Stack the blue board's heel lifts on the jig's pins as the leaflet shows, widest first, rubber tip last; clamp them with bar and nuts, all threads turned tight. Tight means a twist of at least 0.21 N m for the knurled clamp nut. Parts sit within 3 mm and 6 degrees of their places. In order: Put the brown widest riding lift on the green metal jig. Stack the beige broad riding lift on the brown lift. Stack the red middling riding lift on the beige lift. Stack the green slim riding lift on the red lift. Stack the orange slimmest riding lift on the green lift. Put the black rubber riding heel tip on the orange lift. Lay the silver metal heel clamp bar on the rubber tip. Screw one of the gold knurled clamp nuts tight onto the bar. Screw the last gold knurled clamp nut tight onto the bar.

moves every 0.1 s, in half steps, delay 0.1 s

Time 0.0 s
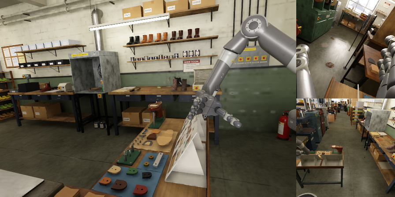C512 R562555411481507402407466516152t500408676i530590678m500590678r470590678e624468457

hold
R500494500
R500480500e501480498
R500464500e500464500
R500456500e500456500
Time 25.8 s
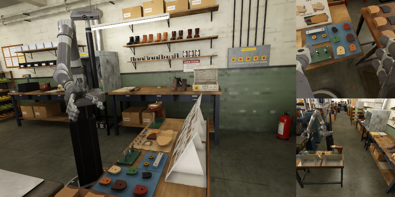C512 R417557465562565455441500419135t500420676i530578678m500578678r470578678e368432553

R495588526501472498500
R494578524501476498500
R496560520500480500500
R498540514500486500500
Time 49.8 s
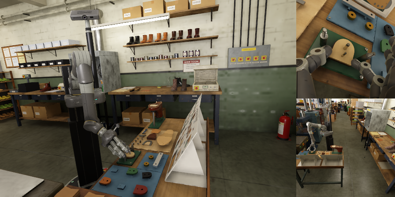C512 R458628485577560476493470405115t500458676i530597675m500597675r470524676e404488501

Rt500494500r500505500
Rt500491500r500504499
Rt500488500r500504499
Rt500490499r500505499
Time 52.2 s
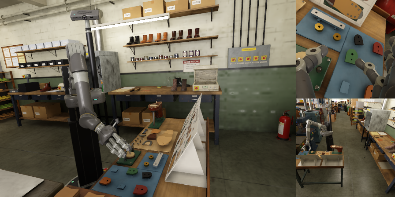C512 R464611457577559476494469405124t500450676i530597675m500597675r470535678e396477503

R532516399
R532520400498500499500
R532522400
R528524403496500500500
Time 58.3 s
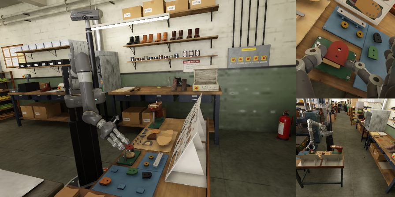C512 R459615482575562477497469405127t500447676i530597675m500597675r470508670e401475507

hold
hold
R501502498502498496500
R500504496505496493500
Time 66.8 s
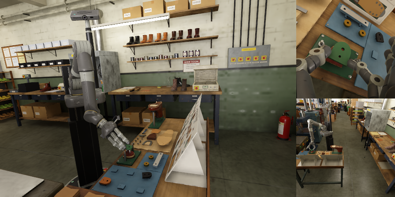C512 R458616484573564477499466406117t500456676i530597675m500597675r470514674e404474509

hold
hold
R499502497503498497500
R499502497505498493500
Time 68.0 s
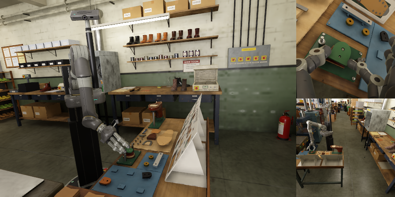C512 R458621484577561480499470405117t500456676i530597675m500597675r470514674e402480504

hold
hold
R499510502
R499518502
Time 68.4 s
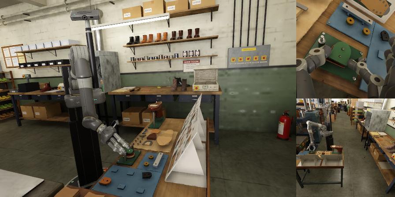C512 R458622484577561480499470405117t500457676i530597675m500597675r470514674e402482503

R500514500
hold
hold
Rt500499500r500504499
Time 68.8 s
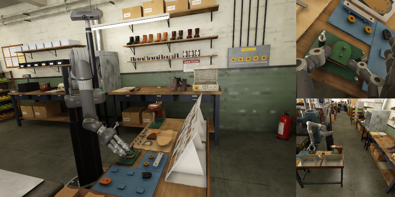C512 R458624484577561480499470405117t500457675i530597675m500597675r470515674e402483502

Rt500501500
Rt500502499r500504499
Rt500504498r500504499
Rt500504498r500505500
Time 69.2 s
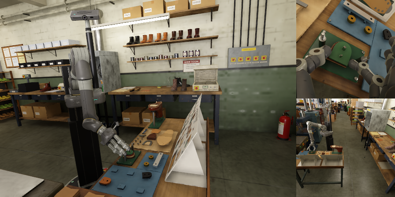C512 R458624484577561480499470405117t500457675i530597675m500597675r470518673e403483502

Rt500505499r500506501
Rr500506501
hold
Rt500504500
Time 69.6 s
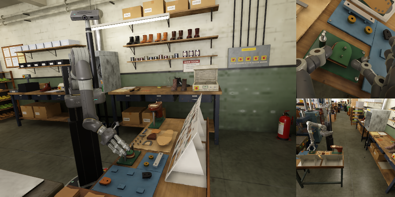C512 R458624484577561480499470405115t500459674i530597675m500597675r470525674e403483502

Rt500503501
Rt500502501
Rr500502500
Rt500501500
Rt500501499
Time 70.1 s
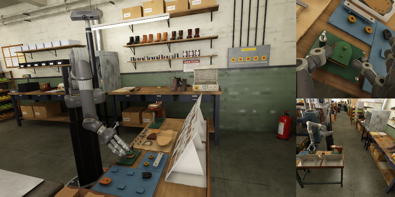C512 R458624484577561480499470405115t500459675i530597675m500597675r470526674e403483502

R499496497t500501498
R496478500t500499498r500501501
R491458501
R480442485498502499500t500500499r500500501
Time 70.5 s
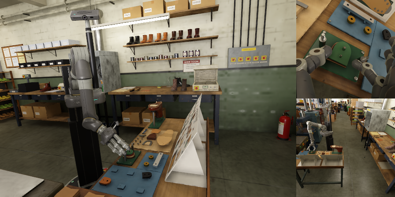C512 R458622484577561480499470405115t500458674i530597675m500597675r470527674e402481503

R472438464t500499501r500497501
R473460451499502502500r500496501e461466505
R479486448499502502500r500496501e471490492
R483500447498502499500r500497501
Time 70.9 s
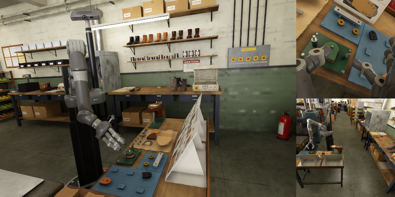C512 R453611477576561478498469405116t500457674i530597675m500597675r470525675e395471507

R482502445498502499500
R474504428497504501500r500500502
R466510405497506501500
R464518396497506501500r500501502
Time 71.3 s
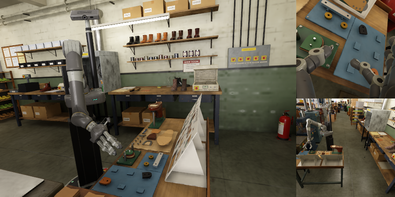C512 R448611464576561476496468406117t500457675i530597675m500597675r470523676e391473503

R463522397497504503500r500501501
R465524403497504503500
R469526411496506500500
R474524428
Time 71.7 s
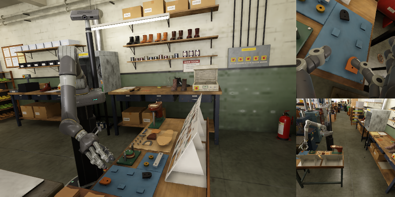C512 R440616441574561473493466406117t500457675i530597675m500597675r470524678e387482497

R483516449497504501500
R491508475
hold
hold
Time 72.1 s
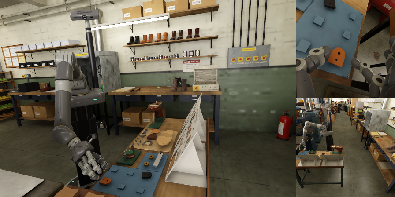C512 R436620429573561470491465407117t500457675i530597675m500597675r470524678e385488493

hold
R502514501
R502530501500498500500
R500538500502496501500
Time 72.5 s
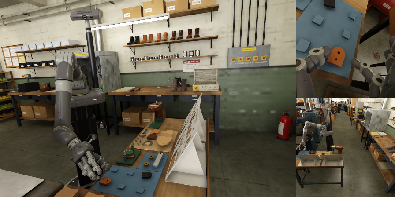C512 R436622430573561470491464407117t500457675i530597675m500597675r470524678e385491492

R499534497
R500524496500498500500
R500516496
hold
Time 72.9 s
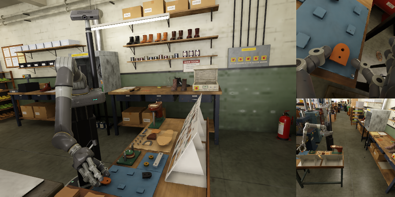C512 R436628429574562472493465407117t500457675i530597675m500597675r470524678e385496490

hold
Rt500501500
hold
Rt500500501r500496501
Rr500492498
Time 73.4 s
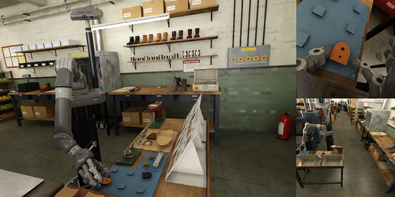C512 R436629429574561472493465407116t500457675i530597675m500597675r470524678e385497490

hold
Rr500492497
Rt500501499r500492497
Rt500502499r500492497
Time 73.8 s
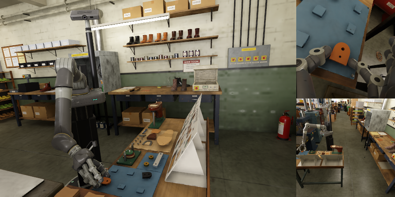C512 R436629429574561472493465407116t500457676i530597675m500597675r470517676e385497490

Rr500492497
Rt500502499r500492497
Rr500492497
hold
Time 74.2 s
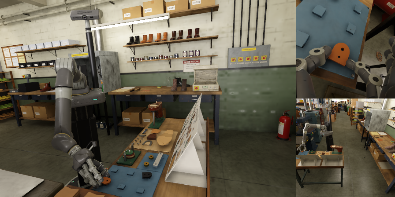C512 R436629429574561472493465407117t500457675i530597675m500597675r470511674e385497490

Rt500504499
Rt500505499r500494497
Rt500506500
R499498502
R500478504
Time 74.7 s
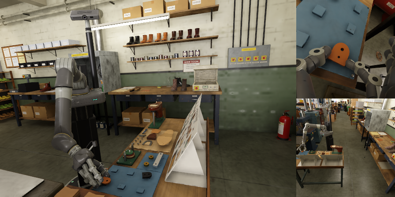C512 R436629429574561472493465407116t500457675i530597675m500597675r470510674e385497490

R504456510
R517446538500498500500
R529450569
R537456587501496503500
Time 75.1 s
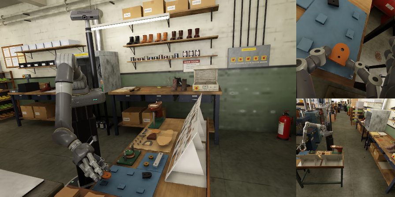C512 R438621433574561472494465407116t500458675i530597675m500597675r470510674e386489493

R540462595
R541470598502496501500
R542478600502494501500
R543486603501494503500
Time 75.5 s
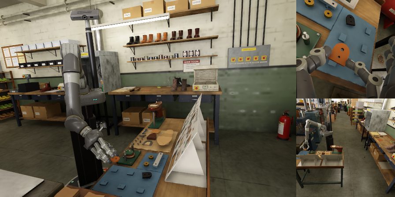C512 R447612456574563474497465406116t500458675i530597675m500597675r470510674e393473504

R543494603501496503500
R542502596502496501500
R538512586502496501500e533500520
R524526556
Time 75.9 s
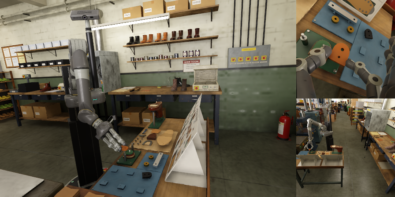C512 R457612478573564477500466406116t500458675i530597675m500597675r470510674e401470510

R509534525
R502524505
hold
R499498502500498500500
